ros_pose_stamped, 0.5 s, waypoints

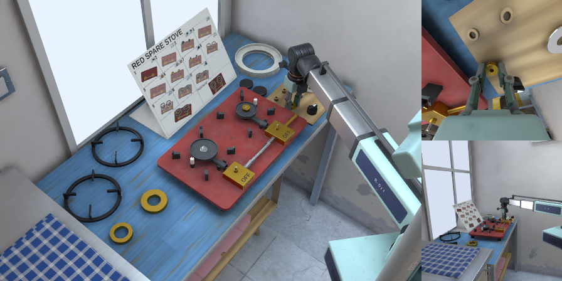R 749 154 31, 0 -1 -100, 34 -94 1, 25. Base. Camera -433 630 1241, 65 -9 -75, -14 -99 0
pose: {position: {x: 0.7489, y: 0.1539, z: 0.0313}, orientation: {x: 0.985, y: 0.174, z: 0.000, w: 0.003}}
gripper: {position: 0.0251}
base: {forward: 0.0000, left: 0.0000, turn_left: 0.000}

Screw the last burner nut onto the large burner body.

pose: {position: {x: 0.7298, y: 0.1862, z: 0.1291}, orientation: {x: 0.951, y: 0.311, z: -0.002, w: 0.001}}
gripper: {position: 0.0012}
base: {forward: -0.0002, left: 0.0001, turn_left: 0.000}
